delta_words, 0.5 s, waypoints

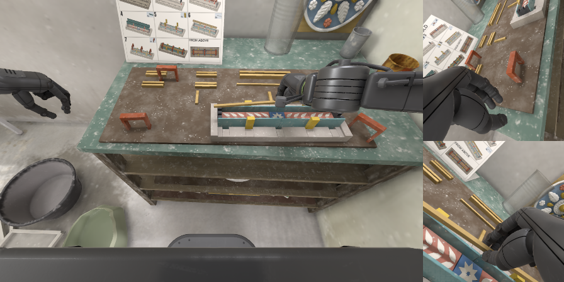R 193 341 363, 0 97 23, 0 -23 97, 2, tips 12 32 104, 20 45 106, 6 47 105, -9 35 47, -18 35 42. L -358 302 287, 0 100 0, -71 0 -70, 15, tips 12 -25 105, 20 -53 106, 5 -53 105, -9 -34 55, -18 -33 50. Base. Head 0 56. Camera 1184, 0 83 56, 100 0 0

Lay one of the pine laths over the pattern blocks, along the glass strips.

R right 5 down 7 near 3 tipaway 1 cw 1 close 2t502514494i498493497m499494497r500500500l500500500 L down 1t500500500i500500500m500499500r500500500l500500500 B500500500
